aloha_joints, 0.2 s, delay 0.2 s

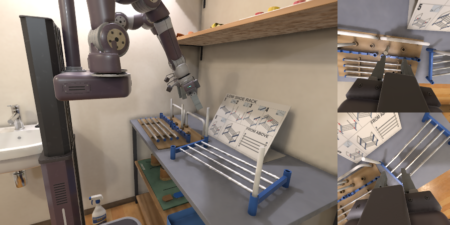R joints -18 -6 84 73 -68 19 106, 455 -131 259, 44 -17 -88, -41 -91 -2, 42. L joints 0 38 27 84 8 18 -14, 539 181 246, 23 -4 -97, -11 -99 2, 45. Torso joints 892. Base. Camera -12 -841 446, 39 88 -26, 92 -40 2
[0.004, 0.658, 0.476, 1.462, 0.144, 0.316, -0.242, 0.47, -0.316, -0.111, 1.466, 1.266, -1.193, 0.332, 1.855, 0.44, 0.892, 0.000, 0.000, 0.000]

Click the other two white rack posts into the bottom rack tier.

[0.128, 0.666, 0.464, 1.465, 0.016, 0.303, -0.014, 0.47, -0.531, 0.091, 1.362, 1.150, -1.209, 0.331, 1.850, 0.44, 0.892, 0.000, 0.000, 0.000]
